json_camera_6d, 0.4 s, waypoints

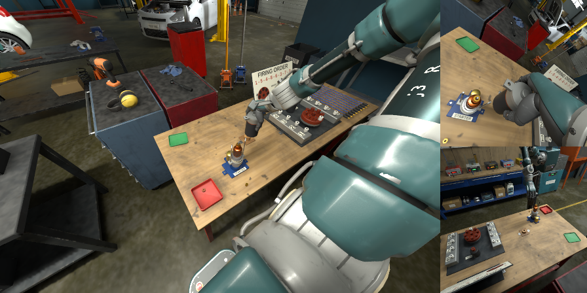R 143 -99 627, 1 63 77, -38 -71 59, 51, tips 15 16 125, 20 83 125, 4 82 125, -12 74 122, -28 77 109. Base. Head -38 50. Camera 1550, 0 -64 -77
{"arm": {"position": [0.143, -0.099, 0.627], "rotation": [-0.925, 0.300, -0.234, -0.381, -0.713, 0.589], "gripper": 0.051, "thumb": [0.015, 0.016, 0.125], "index": [0.020, 0.083, 0.125], "middle": [0.004, 0.082, 0.125], "ring": [-0.012, 0.074, 0.122], "little": [-0.028, 0.077, 0.109]}, "base": [0.000, 0.000, 0.000], "head": [-0.664, 0.874]}

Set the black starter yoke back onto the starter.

{"arm": {"position": [0.081, -0.069, 0.603], "rotation": [-0.844, 0.420, -0.334, -0.536, -0.646, 0.544], "gripper": 0.037, "thumb": [0.019, 0.062, 0.107], "index": [0.020, 0.051, 0.118], "middle": [0.004, 0.064, 0.121], "ring": [-0.012, 0.074, 0.122], "little": [-0.028, 0.077, 0.109]}, "base": [0.000, 0.000, 0.000], "head": [-0.661, 0.873]}
